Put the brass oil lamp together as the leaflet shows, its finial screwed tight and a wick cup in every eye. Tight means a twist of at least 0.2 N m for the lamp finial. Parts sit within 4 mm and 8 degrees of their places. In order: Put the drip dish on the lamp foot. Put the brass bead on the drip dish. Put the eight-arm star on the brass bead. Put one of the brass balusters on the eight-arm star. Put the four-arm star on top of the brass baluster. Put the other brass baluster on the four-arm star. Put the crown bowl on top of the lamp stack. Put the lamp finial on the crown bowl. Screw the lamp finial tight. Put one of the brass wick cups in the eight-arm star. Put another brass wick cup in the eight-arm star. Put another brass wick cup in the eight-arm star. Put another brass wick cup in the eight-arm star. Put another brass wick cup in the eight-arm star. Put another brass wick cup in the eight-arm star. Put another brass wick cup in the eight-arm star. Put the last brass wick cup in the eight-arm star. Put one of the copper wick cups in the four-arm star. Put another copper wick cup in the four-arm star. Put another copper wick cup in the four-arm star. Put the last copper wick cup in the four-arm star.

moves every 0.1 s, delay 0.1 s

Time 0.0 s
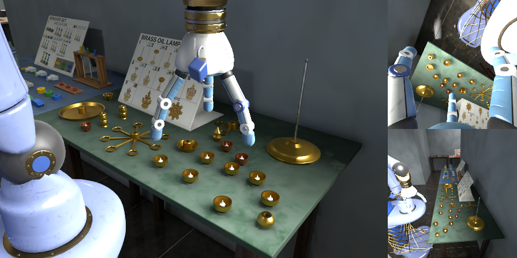C526 R505560370499600500420499560142t500418647i571541647m429541647e426489356

hold
B502495500
B509484500
B516471500
B521461500
B523458500
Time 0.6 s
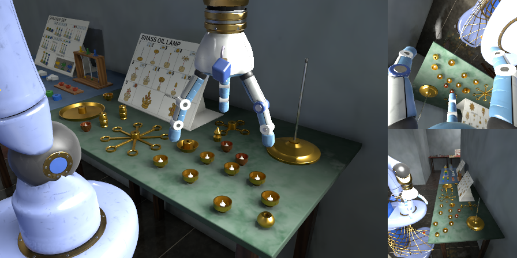C526 R515560369499600500420499560142t500418647i571541647m429541647e434489355

B520463499
B514474499
B507488500
hold
hold
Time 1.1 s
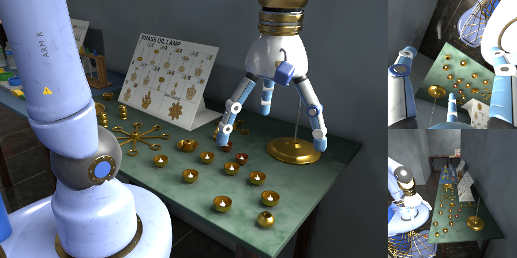C526 R531560366499600500420499560142t500418647i571541647m429541647e452489353

hold
hold
hold
Rt500504499i498499499m502499499
Rt500509502i489494503m511494503
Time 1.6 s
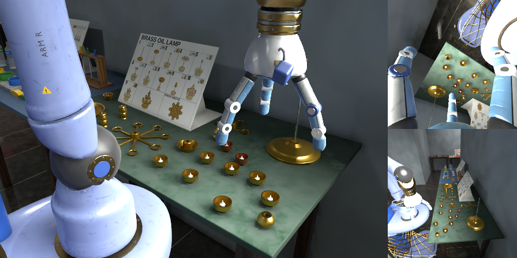C526 R531560366499600500420499560142t500418647i571541647m429541647e452489353

Rt500532507i478488506m522488506
Rt500532506i478488505m522488505
Rt500533503i479488503m521488503
Rt500537495i486492500m514492500
Rt500537490i490494499m510494499
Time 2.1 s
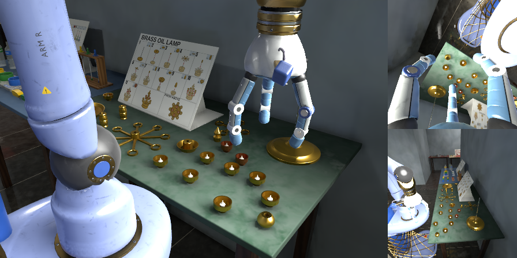C526 R531560366499600500420499560082t500458653i545526652m455526652e452489353

Rt500536484i492495498m508495498
Rt500533478i493496497m507496497
Rt500529475i494496497m506496497
Rt500522479i494496497m506496497
Rt500518481
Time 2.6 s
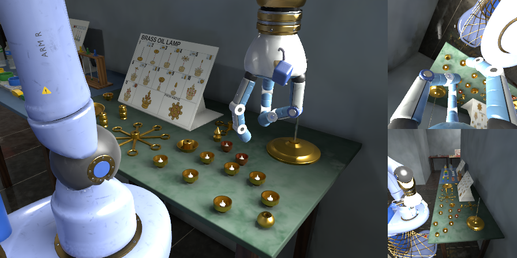C526 R531560366499600500420499560043t500513624i533519649m467519649e452489353

R500500501t500512482
R497501504t500507486
R493503509
R486505518t500500495
R479507527501500501500
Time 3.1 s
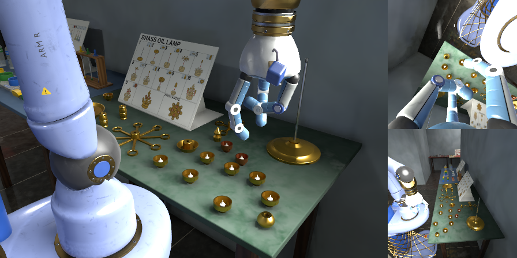C526 R529561369499600500420499560049t500528603i530517647m470517647e451489352

R472510536t500500499
R468512543502499502500
R465512546503499504500t500500501
R464512547504499505500t500500501
R464512547505499506500t500500501
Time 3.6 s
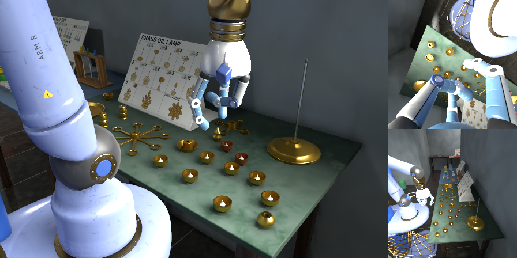C526 R512567390496600502420496559049t500528601i530517647m470517647e446490348

R464513547505499506500
R465513547506499507500
R464512547506498507500
R464512547506498507500
R464512547506499507500
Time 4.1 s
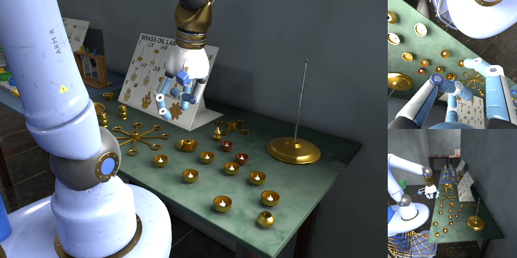C526 R493573415486599509419483557049t500528602i530517647m470517647e449489350

R464512547506499507500
R464511548506499507500
R465511548506499507500
R465512548506498507500
R464512547506498507500
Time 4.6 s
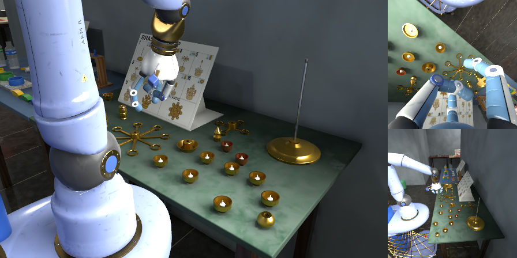C526 R473580440474595516421470553049t500528602i530517647m470517647e456487361

R464511548506499507500
R464511548505499507500
R464511548505499507500
R464511548506499507500
R465511547506499507500
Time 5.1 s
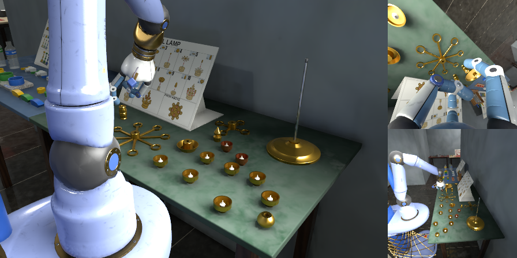C526 R454586465463590522424457548049t500528602i530517647m470517647e461489380

R465511547506499507500
R465511548506499507500
R465511548505499507500
R464512548505499507500
R464512548506499507500
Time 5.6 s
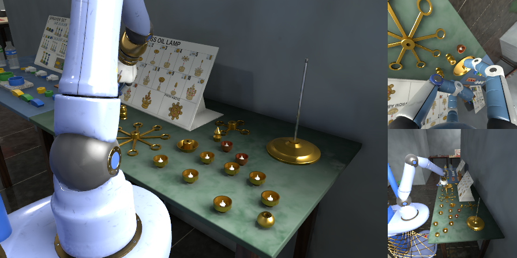C526 R434592490452583527428445543049t500528602i530517647m470517647e464496401

R465512547506499507500
R465513547505500507500
R465515547504500506500
R464516546504500505500
R465518545504500504500
